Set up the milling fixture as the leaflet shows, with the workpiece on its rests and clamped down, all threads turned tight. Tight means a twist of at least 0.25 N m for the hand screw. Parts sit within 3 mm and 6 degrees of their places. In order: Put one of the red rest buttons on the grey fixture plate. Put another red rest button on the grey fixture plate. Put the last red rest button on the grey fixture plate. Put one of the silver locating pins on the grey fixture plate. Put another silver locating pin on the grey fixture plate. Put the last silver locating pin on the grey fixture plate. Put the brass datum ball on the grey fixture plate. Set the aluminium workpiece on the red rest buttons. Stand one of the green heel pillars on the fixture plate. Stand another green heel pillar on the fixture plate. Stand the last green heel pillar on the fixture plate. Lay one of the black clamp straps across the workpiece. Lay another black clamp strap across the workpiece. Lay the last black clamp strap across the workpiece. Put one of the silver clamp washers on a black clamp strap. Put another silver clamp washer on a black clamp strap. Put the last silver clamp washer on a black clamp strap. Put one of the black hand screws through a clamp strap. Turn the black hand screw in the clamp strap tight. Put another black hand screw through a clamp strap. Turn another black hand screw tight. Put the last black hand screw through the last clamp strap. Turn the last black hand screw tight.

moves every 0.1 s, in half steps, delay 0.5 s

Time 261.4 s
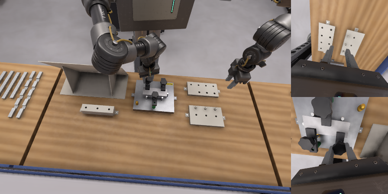C561 R509689380501600500402501478036e473593339 L613661358500600500492500400038e656571394

R499504502500624500500
R499504502500624500500e508490501
R499504502500626500500
R499504502500626500500
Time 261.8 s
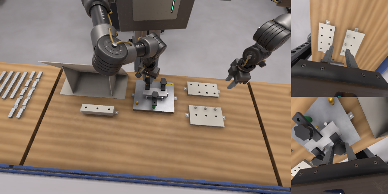C561 R509689380500600499417501556036e473595339 L613661358500600500492500400038e656571394

R499504502500626500500
R499504502500624500500
R499504502500624500500
R499504502500626500500e499508502
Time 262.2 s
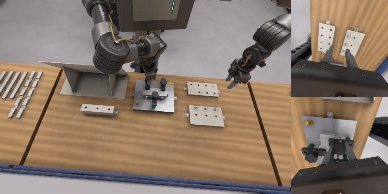C561 R509689379500600499486501599036e474592339 L613661358500600500492500400038e656571394

R501504503500624500500
R501504503500624500500e506488500
R501504503500626500500e508486501
R501504503500626500500
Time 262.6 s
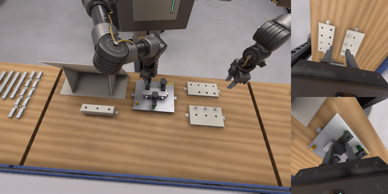C561 R509689379499600499565501576036e474594339 L613661358500600500492500400038e656571394

R501504503500628500500
R501504503500626500500e496508499
R501504503500626500500
R501504503500624500500
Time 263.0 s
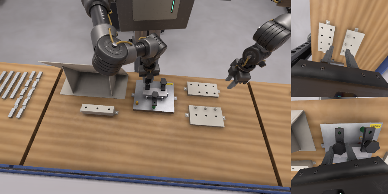C561 R509689379499600500600501502036e473594339 L613661358500600500492500400038e656571394

R501504503500626500500
R501504503500624500500
R501504503500618500500e498508499
R502504501500580500500
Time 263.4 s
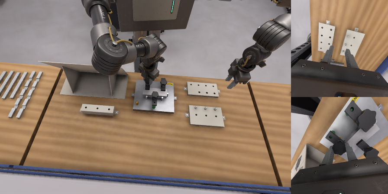C561 R509689379500600501567501426036e473593339 L613661358500600500492500400038e656571394

hold
hold
hold
R502504501500502500511
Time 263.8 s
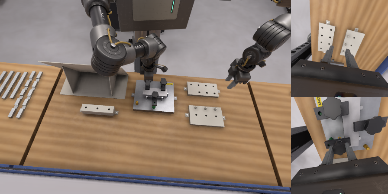C561 R509689379500600501490501400036e472595339 L613661358500600500492500400038e656571394

hold
hold
hold
R500500500500474500500
R499498502498426499500
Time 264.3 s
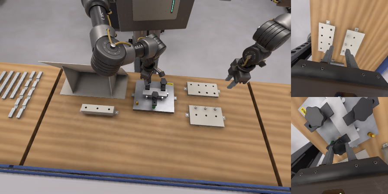C561 R509689380500600500457501410036e472595339 L613661358500600500492500400038e656571394

R500498500498388499500
R500500500498374499500e508486501
R500500500500374500500
R500500500500372500500
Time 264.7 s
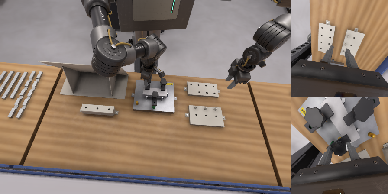C561 R509690380500600501456501410047e472596339 L613661358500600500492500400038e656571394

R500498500500372500500
R499500502500372500500
R499500502500372500500
R499500502500374500500e506488500
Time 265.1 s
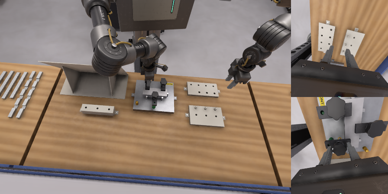C561 R509690380500600500518500402047e473595339 L613661358500600500492500400038e656571394

R498500499500372500500
R498500499500372500500
R500500500500372500500
R500500500500372500500e508488501
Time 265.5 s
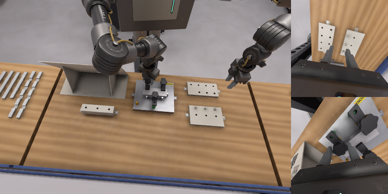C561 R510689380500600500587500451047e473593339 L613661358500600500492500400038e656571394

R500500500500372500500
R498500499500370500500
R499500502501372498500
R500500500501372498500e502490501 Le500498500
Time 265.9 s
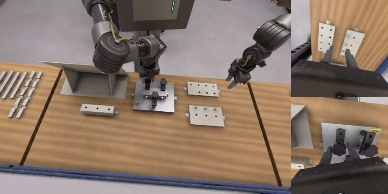C561 R509690380500600500594500535047e474592339 L613661358500600500492500400038e656571394

R498500499500372500500
R498498499500372500500
R499500502500372500500
R500500500500372500500
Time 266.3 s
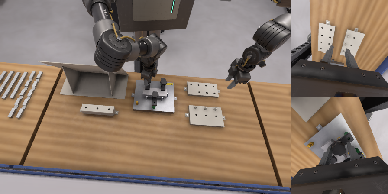C561 R509690380499600500534500594047e476590339 L613661358500600500492500400038e656571394

R500500500500372500500e508488501
R500500500500372500500
R500500500500398500483
R500500500500446500500
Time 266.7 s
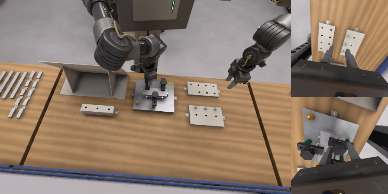C561 R509689380500600500450500586047e477588340 L613661358500600500492500400038e656571394

R499498497500484500500
R501500498
R501500498500524500500
R501500498500568500500
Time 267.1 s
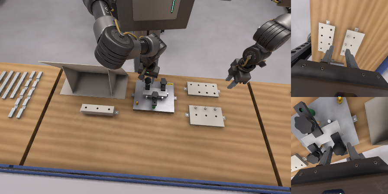C561 R509689380500600499401500517047e478586340 L613661358500600500492500400038e656570394

R500500500500604500490
R500500500500620500500e496504499 Le498500499
R498500499500622500500
R498500499500620500500
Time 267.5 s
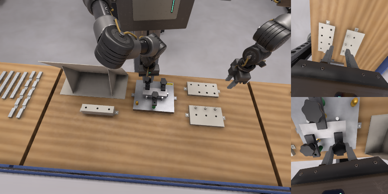C561 R509690380500600500400500493036e478586340 L613661358500600500492500400038e656571394

R497500501500620500500
R497500501500622500500e498504499
R497500501500620500500
R497500501500622500500
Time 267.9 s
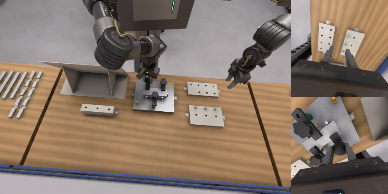C561 R509690380500600500413500549036e477588340 L613661358500600500492500400038e656571394

R497500503500622500500
R499500504500620500500
R499500504500620500500e498506499
R499500504500620500500
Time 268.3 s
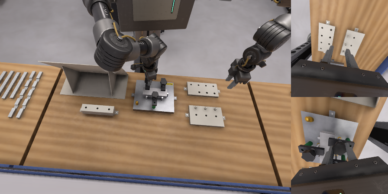C561 R510690380500600500477500597036e476589340 L613661358500600500492500400038e656571394

R499500504500620500500
R501500504500622500500
R501500504500622500500e500504500
R501500504500620500500
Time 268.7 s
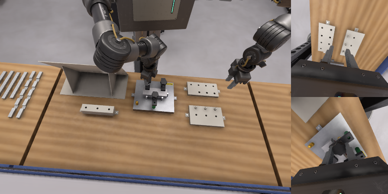C561 R510690379500600500556500583036e475591339 L613661358500600500492500400038e656571394

R501500504500620500500
R503500505500622500500
R503500505500620500500
R503500503500620500500e504502501
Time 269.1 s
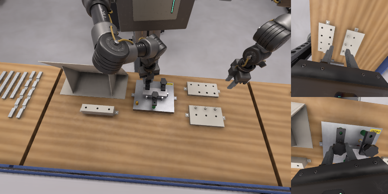C561 R509690379500600500599500516036e474593339 L613661358500600500492500400038e656570394

R503500503500620500500
R503500503500622500500
R504500501500622500500
R504500501500620500500
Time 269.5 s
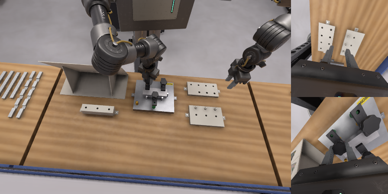C561 R509690379500600500585500447036e473594339 L613661358500600500492500400038e656570394

R504500501500594500500
R504500501500552500500
hold
hold
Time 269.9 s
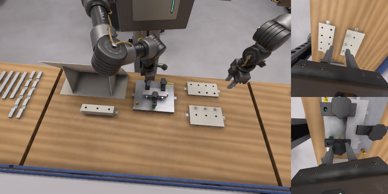C561 R509690379500600500509500400036e472595339 L613661358500600500492500400038e656570394

hold
R503498499500500500511
hold
hold
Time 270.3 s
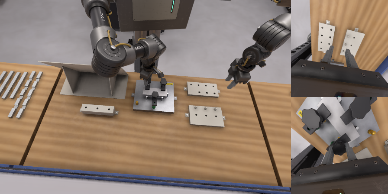C561 R509690380500600500448500415036e472597339 L613661358500600500492500400038e656570394

R502500501
R499500502500472500500
R499500502500426500500e506488500
R500500500500390500500
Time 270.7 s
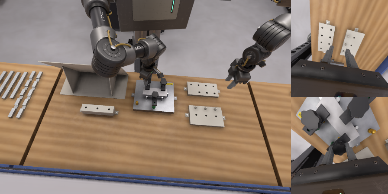C561 R509690380500600500447500415042e472597339 L613661358500600500492500400038e656570394

R500500500500374500500
R499500502500374500500
R500500500500370500500
R500500500500370500500e504490499
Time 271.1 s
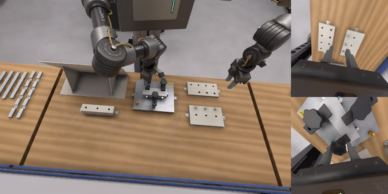C561 R509690380500600500457500410047e472597339 L613661358500600500492500400038e656570394

R500500500500372500500
R499500502500374500500
R499500502500372500500e504490499
R499500502500372500500
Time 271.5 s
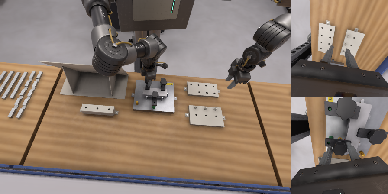C561 R509690380500600500539500408047e473595339 L613661358500600500492500400038e656570394

R498500499500372500500
R500500500500372500500
R500500500500372500500e506488500
R500498500500372500500
